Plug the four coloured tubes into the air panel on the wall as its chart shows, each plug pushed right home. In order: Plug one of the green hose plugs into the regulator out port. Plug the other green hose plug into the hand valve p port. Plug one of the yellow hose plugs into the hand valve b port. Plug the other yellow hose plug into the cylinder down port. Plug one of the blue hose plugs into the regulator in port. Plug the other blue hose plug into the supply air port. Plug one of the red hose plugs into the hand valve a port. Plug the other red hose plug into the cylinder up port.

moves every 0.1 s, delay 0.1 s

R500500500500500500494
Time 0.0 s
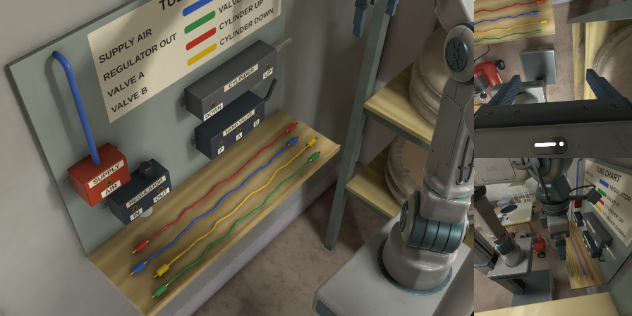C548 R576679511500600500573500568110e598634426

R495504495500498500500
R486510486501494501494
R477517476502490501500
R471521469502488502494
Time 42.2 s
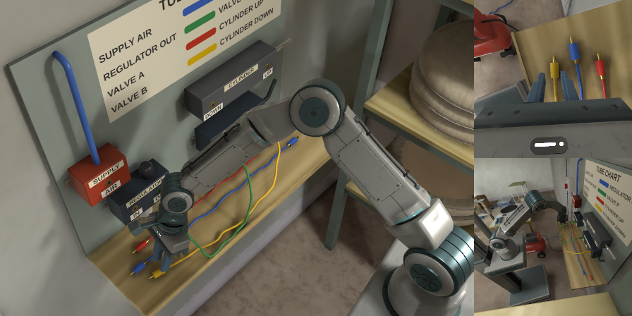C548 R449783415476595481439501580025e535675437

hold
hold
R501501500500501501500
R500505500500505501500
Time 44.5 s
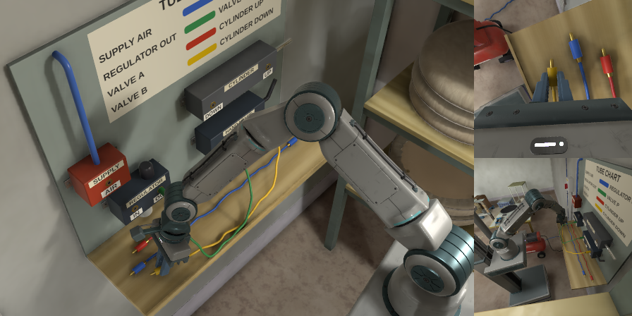C548 R454783413472595485452500588014e536670432

R551483483500512500500
R554486485500513500500
R555487491500514499500
R554485498500515499500
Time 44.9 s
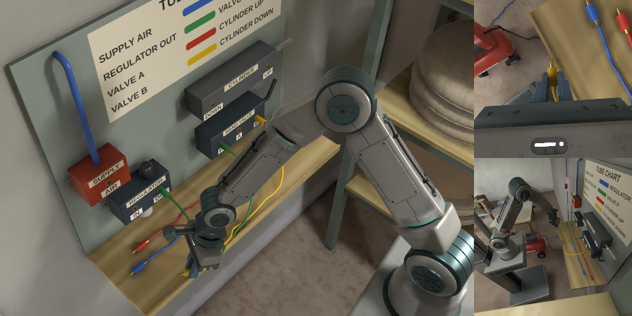C548 R475777407470595490469500595014e548653420

R553482507500515499500
R551478514500515500500
R548475520500515500500
R545473524500515500500
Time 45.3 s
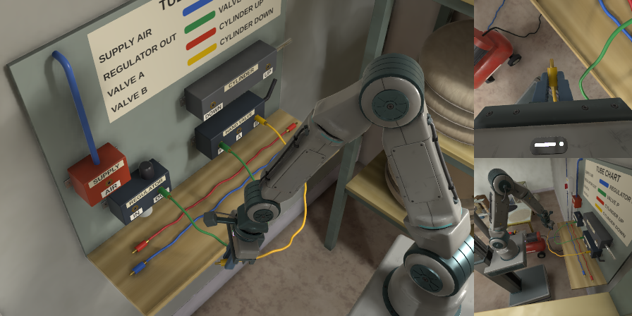C548 R496768412468595497490499599014e566641412

R539470529500516499500
R533467533500516499500
R525464536499516499500
R518463539500516500500
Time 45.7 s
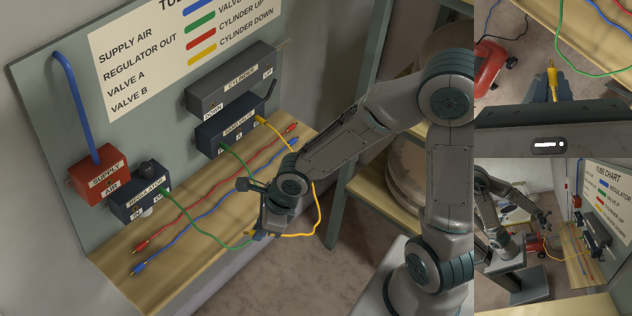C548 R510755425469595504513500599014e584634403

R511462542500516500500
R506461544500517500500
R500462545500517500500
R494465546500516500500
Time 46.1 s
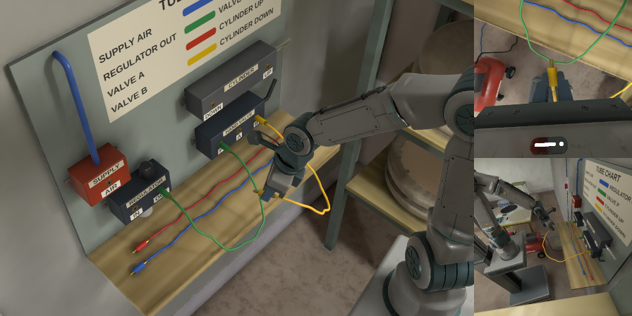C548 R513739443471595511535500594014e589632394

R488469547500516500500
R482472548500516500500
R476476547501516500500
R472480546501515500500e488511542
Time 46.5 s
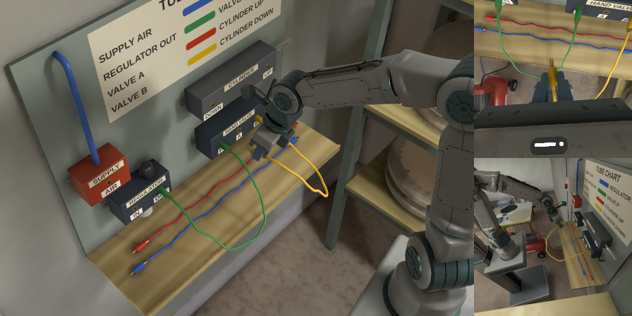C548 R507727462474595517555500583014e587634405

R469484544501513500500
R469488541500511500500
R472493533500508500500
R477497523501505500500
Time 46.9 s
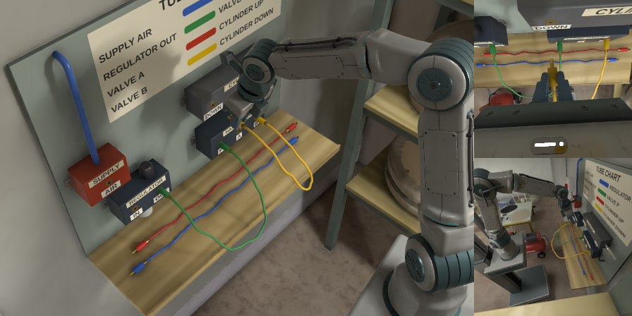C548 R494722478478595521568500573014e579640422

R487499512
hold
hold
hold
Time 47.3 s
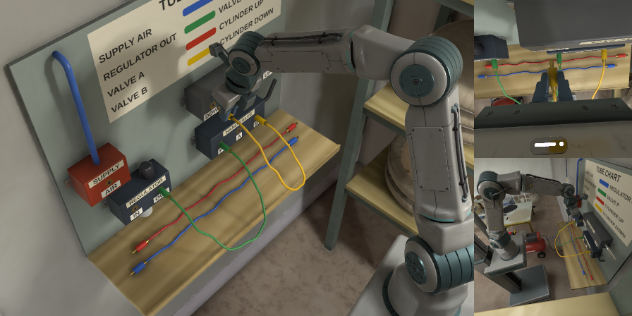C548 R491722481478595522569499572014e577642424

R500500500
hold
hold
R497500502499500500500
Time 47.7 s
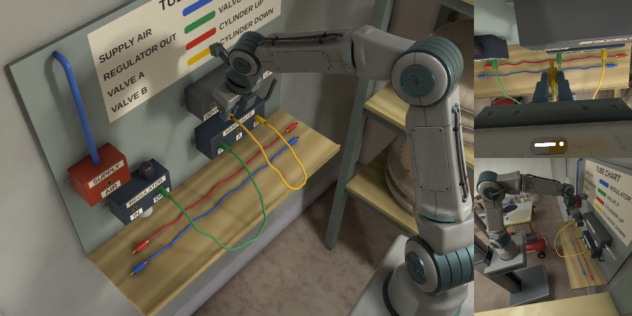C548 R491722481478595522569499572014e577642424

R494499505
R493500506
R494500505
R494499505
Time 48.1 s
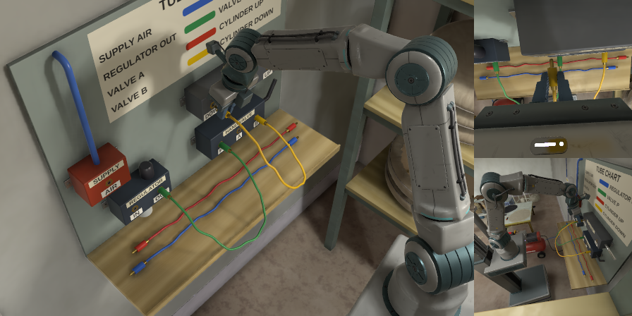C548 R489722484478595521569500572014e575644427

R494500506
R493500507500500501500
R493500506
R492500507501500502500
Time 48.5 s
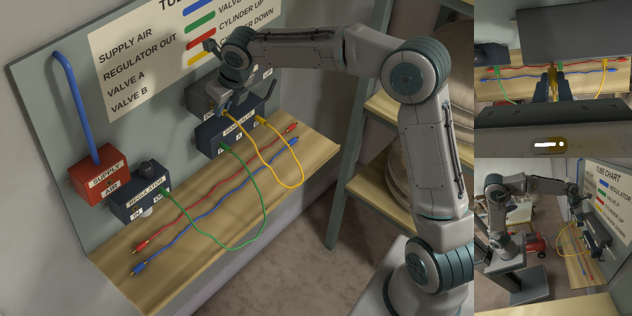C548 R487722486478595521570500572014e573645429

R492500507
R491500508502500502500
R491500509
R492499507502500502500
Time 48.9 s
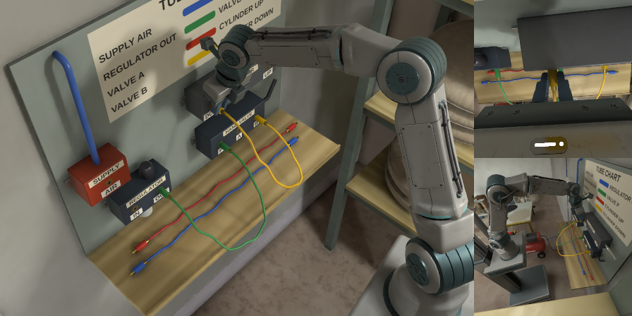C548 R486722487478595521570500572014e572646431

R492499508
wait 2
R495500505502500502500
R498500502501500502500
R500500500501500501500
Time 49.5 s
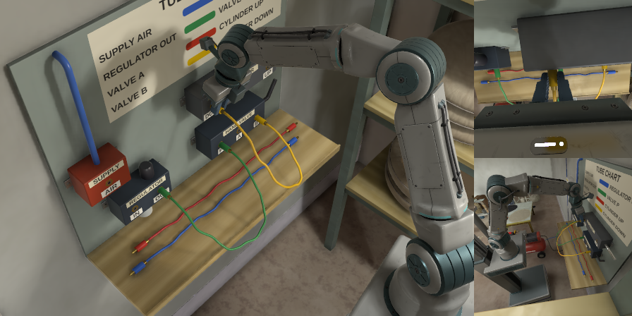C548 R486722487478595521569500572014e572646430

R501500498
R501500498500500500500
hold
hold
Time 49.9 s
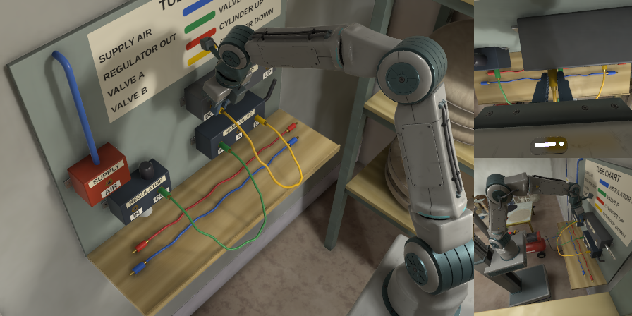C548 R486722487477595522570500572014e573646430

R501500499500500500511
hold
hold
hold
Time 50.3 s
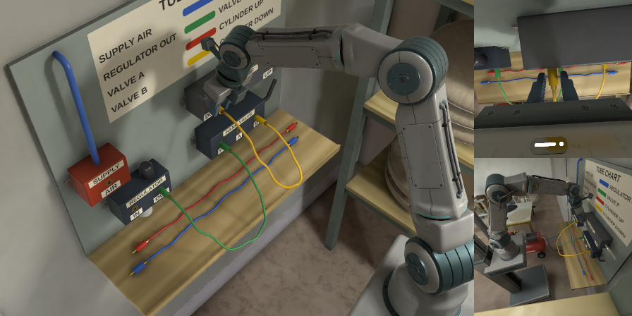C548 R486722486477595522570500572025e573646429

R501498498
R504489491500496500500
R506480481500492499500
R501484468501487499500
R491495456501483499500
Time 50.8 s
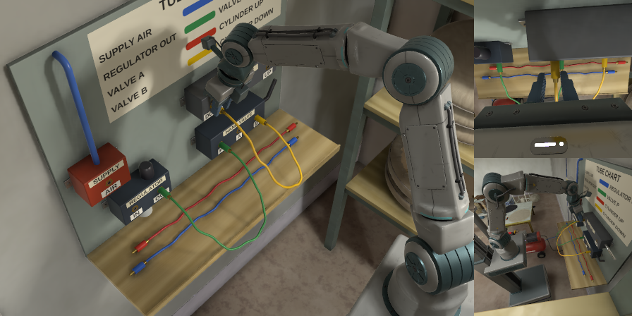C548 R487717481476595520564500577025e576642424

R483509451501480499500e503496491
R479516451501479500500
R478523454501479500500
R476525454501479500500
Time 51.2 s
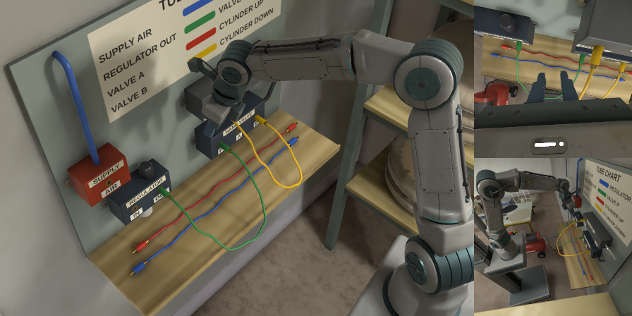C548 R480721462472595515540498591025e575641422

R475528454501480499500
R474529456501480500500
R474531458501480500500
R474532459501479500500
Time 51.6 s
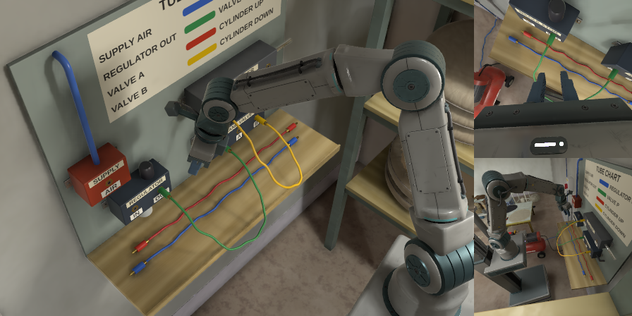C548 R470732443469595508512496599025e568645424

R474533461501479500500
R474533464501479501500e472520515
R475534468501480501500e471523516
R475535473501480501500
